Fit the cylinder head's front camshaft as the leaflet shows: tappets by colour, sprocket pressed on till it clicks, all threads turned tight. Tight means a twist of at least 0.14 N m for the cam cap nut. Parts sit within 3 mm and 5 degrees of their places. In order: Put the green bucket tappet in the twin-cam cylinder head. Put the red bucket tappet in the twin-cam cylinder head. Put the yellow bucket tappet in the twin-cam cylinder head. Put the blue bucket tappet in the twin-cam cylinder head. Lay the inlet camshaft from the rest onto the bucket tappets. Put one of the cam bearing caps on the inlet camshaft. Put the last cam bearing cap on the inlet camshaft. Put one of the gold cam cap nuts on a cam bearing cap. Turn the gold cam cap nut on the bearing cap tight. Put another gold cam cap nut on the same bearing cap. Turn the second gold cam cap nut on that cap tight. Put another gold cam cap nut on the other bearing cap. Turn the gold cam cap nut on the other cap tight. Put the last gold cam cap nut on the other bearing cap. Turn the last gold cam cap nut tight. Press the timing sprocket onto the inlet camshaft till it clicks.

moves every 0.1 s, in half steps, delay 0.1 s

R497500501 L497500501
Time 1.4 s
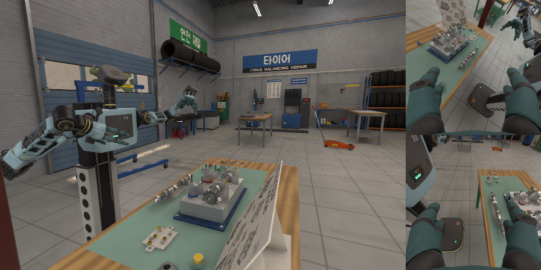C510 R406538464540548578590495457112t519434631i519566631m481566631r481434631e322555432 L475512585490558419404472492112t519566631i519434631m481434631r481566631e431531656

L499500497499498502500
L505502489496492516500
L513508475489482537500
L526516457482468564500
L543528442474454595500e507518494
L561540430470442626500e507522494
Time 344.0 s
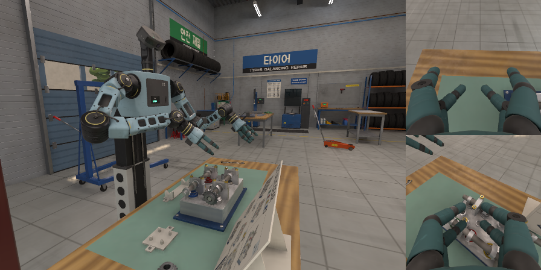C510 R511553477575564515519500402027t519479631i519522631m481521631r481478631e404520430 L569552532565571474461502408112t519566631i519434631m481478632r481523631e487540602

hold
B503495500
B508486500
B514474499
B519464499
B523456499
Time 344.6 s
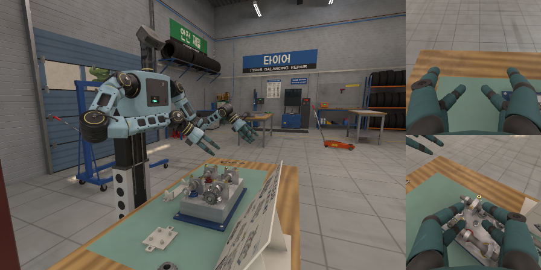C510 R512553473575564514518500402029t519477631i519523631m481523631r481477631e405520424 L570552528565571473461501408112t519566631i519434631m481478632r481523631e487539595

B527449499
B530444499
B532441499
B533440498
B533440498
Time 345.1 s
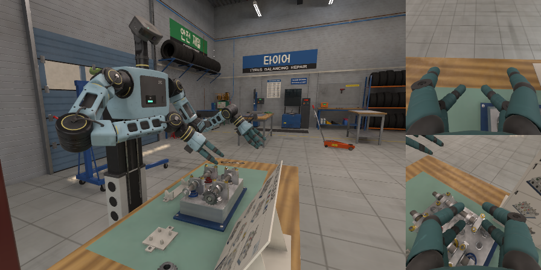C510 R513553441575564514518500402029t519477631i519523631m481523631r481477631e406520394 L572552496565571473461502408112t519566631i519434631m481478632r481523631e489540565

B531442498
B528446499
R498498506498500499500 B525453499
B521462499
B516471499
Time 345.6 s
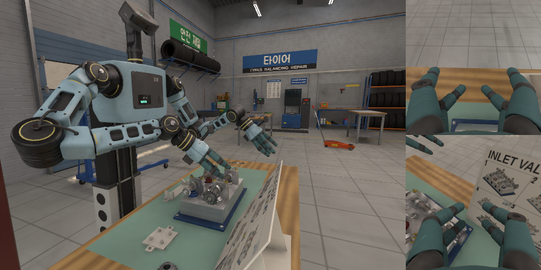C510 R515553407576564514518501402029t519477631i519523631m481523631r481477631e407520362 L573552461565571473460502408112t519566631i519434631m481478632r481523631e492540533

R501498509 B510481500
B505491500
hold
hold
hold
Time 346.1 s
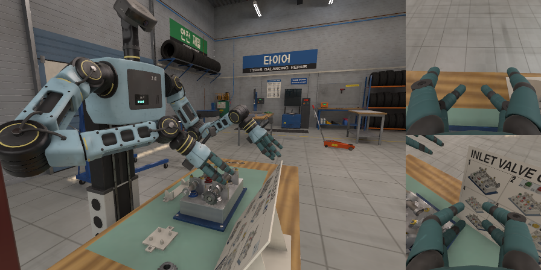C510 R515553397576564513517500402029t519477631i519523631m481523631r481477631e408520352 L574552451565571473460502408112t519566631i519434631m481478632r481523631e492540523

hold
hold
hold
hold
hold
